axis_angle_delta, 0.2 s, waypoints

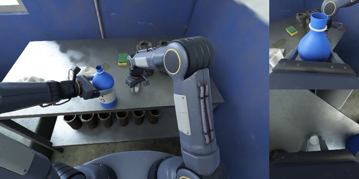R 518 -49 16, 0 0 -100, -55 83 0, 33. L 456 115 153, 52 -69 -50, -79 -61 1, 99. Camera 47 -5 639, 60 -5 -80, -7 -100 0

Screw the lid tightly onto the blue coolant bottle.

right position: 0.0 0.0 -0.1; gripper: 2.2
left position: 0.0 0.0 0.0; gripper: 8.7
